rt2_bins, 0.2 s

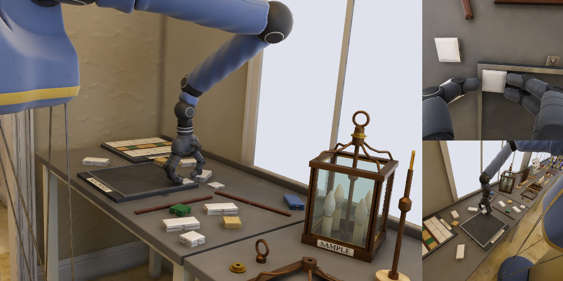R 614 -238 30, 7 -2 -100, -94 33 -8, 45, tips 0 -34 158, 15 33 160, -15 33 160. Base. Camera -726 -1179 553, 83 52 -22, 54 -84 6

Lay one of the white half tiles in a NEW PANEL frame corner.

0 130 128 136 127 129 121 180 128 128 128 128 129 128 128 129 128 128 128 128
